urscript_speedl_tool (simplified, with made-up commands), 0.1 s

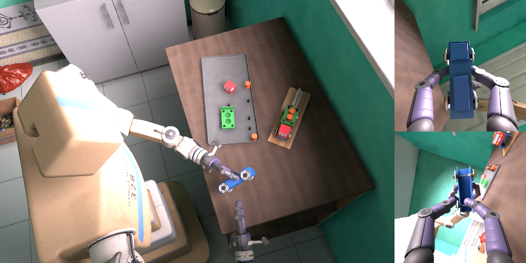R 68 1144 268, -7 -22 97, 22 95 23, 14, tips 0 -15 146, 0 15 146. L 68 1136 362, 81 -15 -57, -34 -91 -25, 34, tips 0 25 145, 0 -25 146. Base. Camera 1257, -6 90 43, 100 6 0

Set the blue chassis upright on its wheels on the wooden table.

right: speedl(in_tool([0.011, 0.000, 0.014, -0.17, 0.46, 0.68]), a=5)
right: rq_move(226)
right: set_thumb([0.000, 0.000, 0.000])
right: set_index([0.000, 0.000, 0.000])
left: speedl(in_tool([0.024, -0.025, -0.010, 0.18, -0.23, 0.32]), a=5)
left: rq_move(216)
left: set_thumb([0.000, 0.000, 0.000])
left: set_index([0.000, 0.000, 0.000])
set_base([0.000, 0.000, 0.00])
